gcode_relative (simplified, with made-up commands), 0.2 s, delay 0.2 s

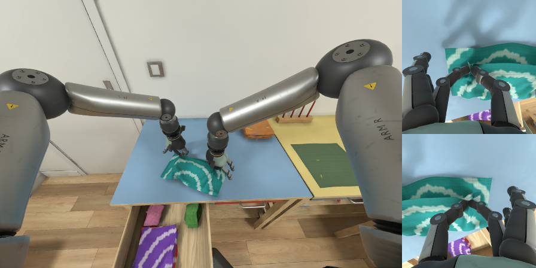R 497 -84 847, 13 -6 -99, -44 -90 0, 0, tips 0 -11 146, 23 78 145, 0 6 148, -23 78 145. L 584 97 847, 12 -6 -99, -44 -90 0, 0, tips 0 13 145, 23 -77 145, 0 -5 147, -23 -87 142. Base. Camera 139 -2 1411, 72 -2 -69, -3 -100 0

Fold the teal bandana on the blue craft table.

T1 G91 G1 X2.0 Y2.3 Z0.3 A0.0 B0.0 C0.0 S0.3
T2 G91 G1 X2.0 Y3.1 Z0.1
